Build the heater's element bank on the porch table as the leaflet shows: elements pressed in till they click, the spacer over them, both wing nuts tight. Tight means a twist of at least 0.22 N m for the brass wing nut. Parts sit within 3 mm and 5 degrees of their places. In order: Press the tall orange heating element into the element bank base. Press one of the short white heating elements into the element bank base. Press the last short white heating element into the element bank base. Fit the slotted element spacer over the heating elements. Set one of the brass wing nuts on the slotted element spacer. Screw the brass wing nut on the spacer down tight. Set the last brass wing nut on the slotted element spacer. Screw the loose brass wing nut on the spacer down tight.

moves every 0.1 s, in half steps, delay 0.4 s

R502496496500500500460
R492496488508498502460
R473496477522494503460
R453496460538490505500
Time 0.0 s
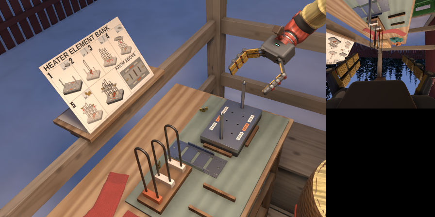C541 R548649438425542449558507419132e615552395

R438496448550486506500
R432494442558482506460
R430494442560480506460
R430494444558478504460
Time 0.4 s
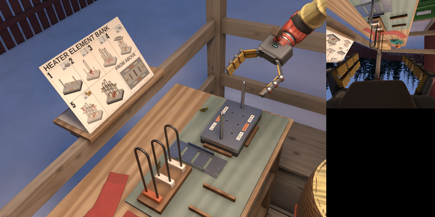C541 R543649435426547452562519424130e615550388

R430496444558476502460
R428494444558474502460
R428494444556472500460
R430494444554472498460
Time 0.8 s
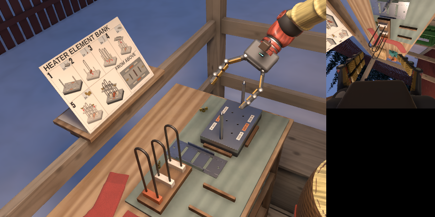C541 R528649423430562464570549448098e616547371

R430494444554470498463
R430494444554468496500
R430494446554468494500
R430492446552466492500
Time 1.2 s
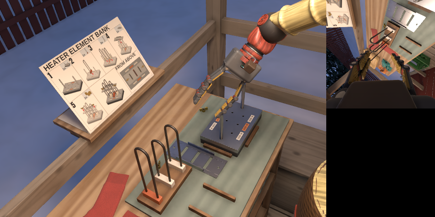C541 R512649412437575478578562486061e620546362

R430494444550464488500
R428494444548464486500
R428494444548464486500
R430494446546464486500
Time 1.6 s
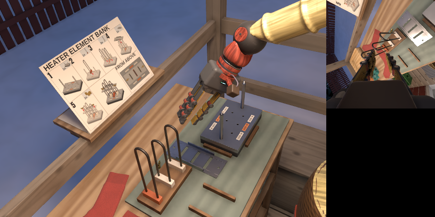C541 R497648401445583495579555528034e619545361

R434494446544464485500
R440494454539466483500
R451494462534472485500
R463496473524478487500
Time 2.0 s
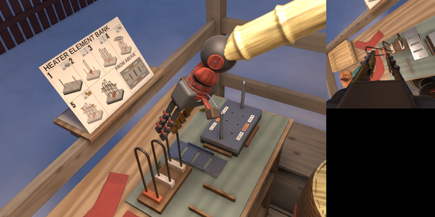C541 R481648389454588511572530563034e608544363

R477496481516486491500
R490494490508492496500
hold
hold
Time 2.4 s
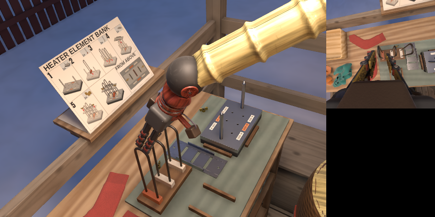C541 R470648381461589524559504581034e595546361

hold
R502498502
hold
hold
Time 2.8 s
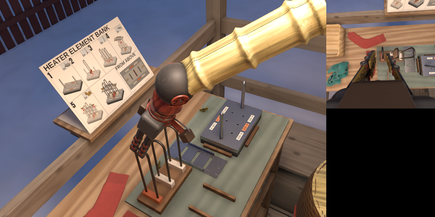C541 R468647379462589526556500583034e593547360

hold
hold
R508494504
hold
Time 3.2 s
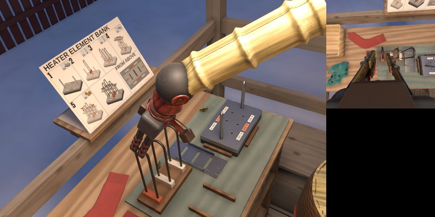C541 R468647379462589526556500583034e593547360

R506494502
hold
hold
R494516510
R487534520
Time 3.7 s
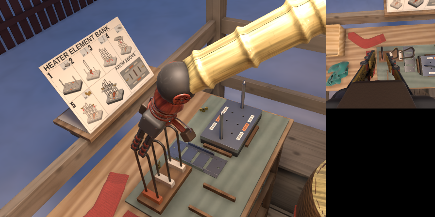C541 R469647380462589526556500583034e594546360

R481550527500502500500
R477552525
R481552521
R483544519
R488532512
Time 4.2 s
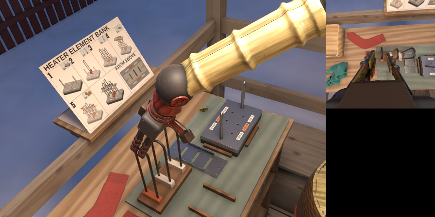C541 R466652382462589526556500583034e588548361

R494524508
R498510504
hold
hold
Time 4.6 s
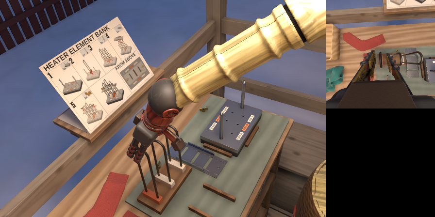C541 R462663386462589526557500583034e581552362

hold
R502496502500500500466
hold
hold
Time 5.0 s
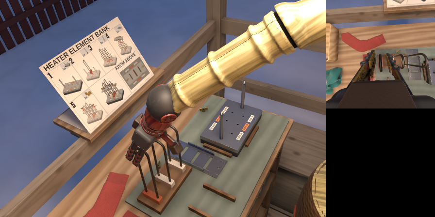C541 R461665387462589526556500583034e580552363

hold
hold
hold
hold
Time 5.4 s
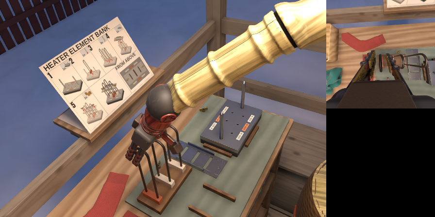C541 R461665387462589526556500583032e579552363

hold
hold
hold
hold
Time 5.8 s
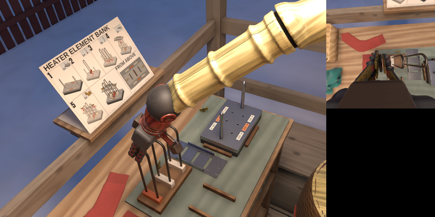C541 R461665387462589526556500583007e580552363

hold
hold
hold
R504470500
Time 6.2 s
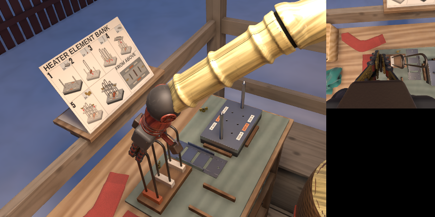C541 R461665387462589526556500583007e579552363

R508444500
R524428491
R547436482
R577450475
R601464479
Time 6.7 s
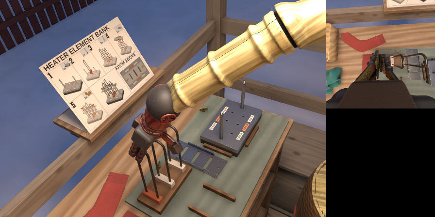C541 R461662387462589526556500583006e582551362

R612478500500500500500
R611482524
R604490553
R594494571
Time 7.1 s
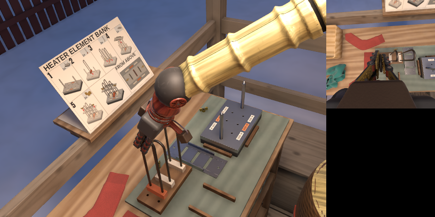C541 R472651383462589526556500583006e599546360

R589498581
R587496583
R589496585
R589494585
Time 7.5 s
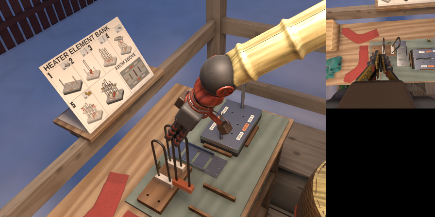C541 R494648389461588526556501583006e618543360

R589496585
R585494585
R585496587
R585496589
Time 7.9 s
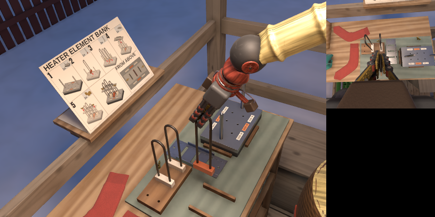C541 R512648405461589525556501583006e631543356

R583498591
R579498593
R573500598504502498500
R563500600
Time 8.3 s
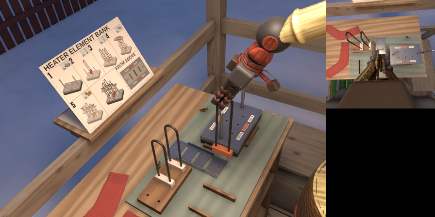C541 R529648422461589525556501583006e635544350

R533500601
R503502598
R479504589
R470504573
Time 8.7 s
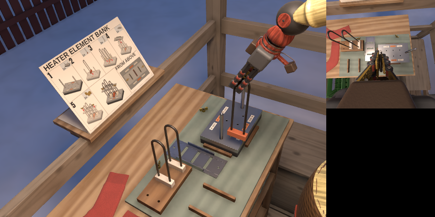C541 R545648441461589525556501583006e630544349

R476500553502500502500
R485498533
R494496514
hold
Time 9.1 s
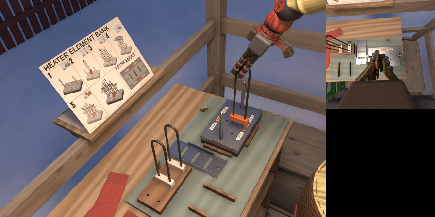C541 R544649460462589525556500583006e620543363

hold
hold
hold
hold
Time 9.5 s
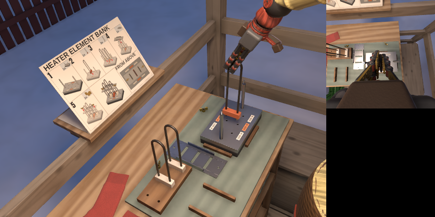C541 R541650466461588526556500583006e618544367

hold
hold
R500496496
hold
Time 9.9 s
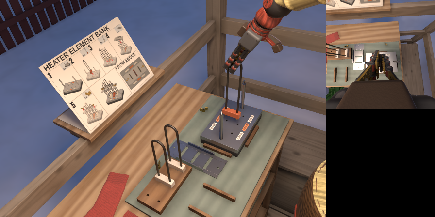C541 R541650466461588526556500583006e618544367

hold
hold
R504506494
R504518490500502498500
R504524490
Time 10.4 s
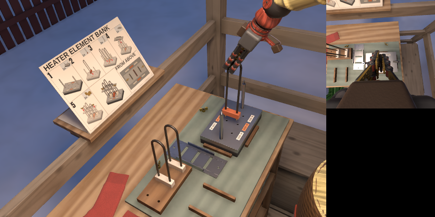C541 R541650466461588526556500583006e618544367

R504520492500500498500
R502518496
R502514498
R502508498
hold
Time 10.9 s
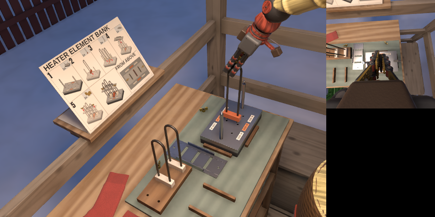C541 R541654465462589526557500582006e617544368

hold
hold
R502504498
R502516498
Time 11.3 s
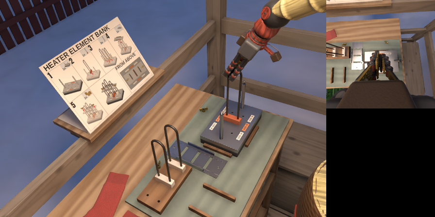C541 R541658464463589526556499583006e616545369

R502522498
R502522496
R504526496
R504530494
hold
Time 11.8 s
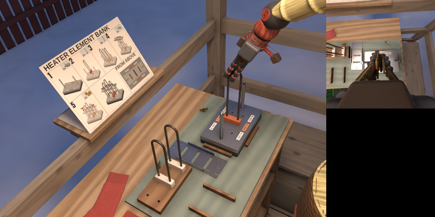C541 R541659465462589527557499582006e616545370

hold
R504514494
R504500494
R504494494
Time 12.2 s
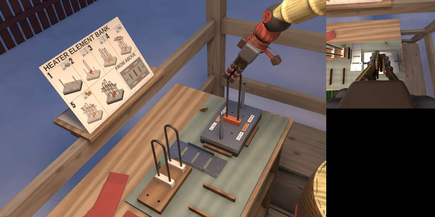C541 R541660465461588528556499583006e616545370

R504490494
R504488494
hold
hold
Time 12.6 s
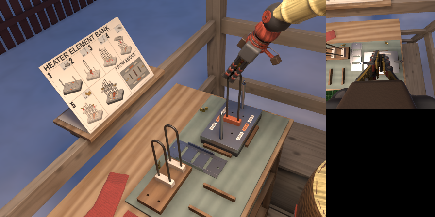C541 R541660465462589527557499582006e616545370

R502492496502500500527
R502496498
hold
hold
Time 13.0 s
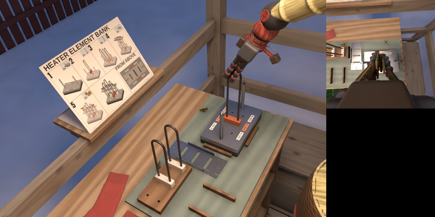C541 R541660465463589526557499582006e616545370

hold
hold
R500498500
hold
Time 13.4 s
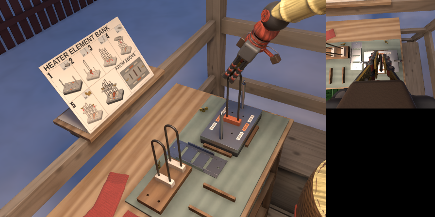C541 R541659465463589527557499582020e616545370

hold
hold
R512474490
R523448483
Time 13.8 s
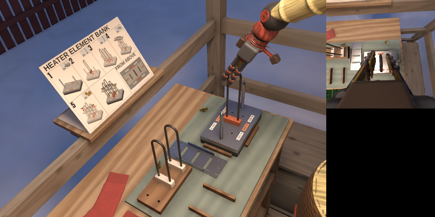C541 R541660465463589527557499582034e616545370

R533420473
R531414463
R504424446498500500500
R470450431
R438486428
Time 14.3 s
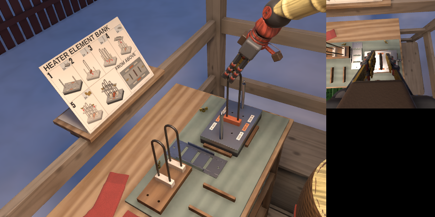C541 R543653463463589527557499582034e620544363

R420514433498498500500
R414528435
R416530435
R418528433
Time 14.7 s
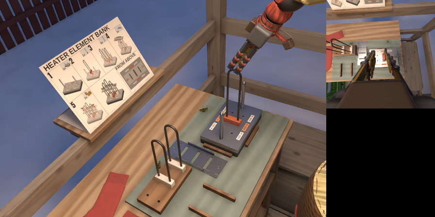C541 R542640451463589527557499582034e627543354

R418528433
R416528433
R414528435
R416528437
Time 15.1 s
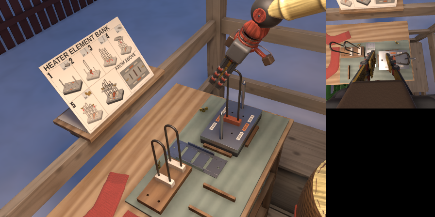C541 R523646438463589527557499582034e623543359

R420528439
R432524446
R444518456
R461512467
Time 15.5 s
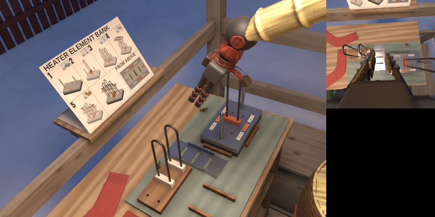C541 R506652425463589527557498582034e614544364

R475506479498498502500
R492504490498498502500
hold
hold
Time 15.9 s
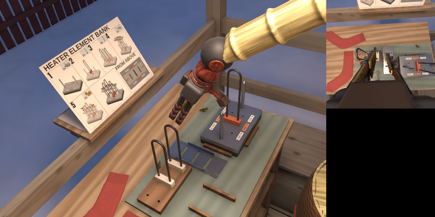C541 R491657415463589527556498583034e605545366

hold
hold
hold
R502496502
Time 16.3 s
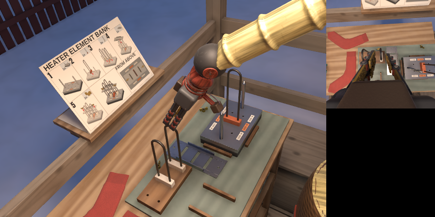C541 R489658413462589526556499583034e604546366

R502496504
hold
R504498504
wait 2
R496516506
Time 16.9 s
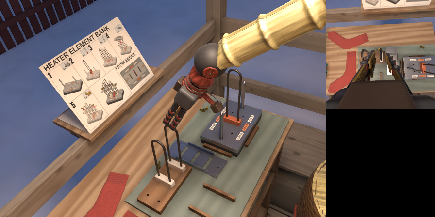C541 R489658413462589526556500583034e603546366

R488536510
R482552515
R481552517
R483548517
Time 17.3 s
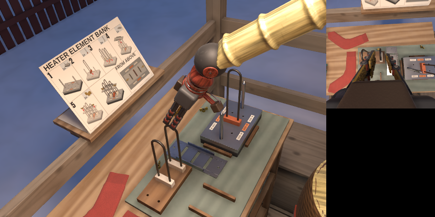C541 R489658413462589526556500583034e602546366

R484542515
R488530510
R492522508
hold
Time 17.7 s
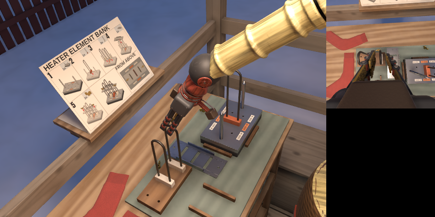C541 R485669416462589526556500583034e593549370

R502502502
hold
hold
R502496500500500500466
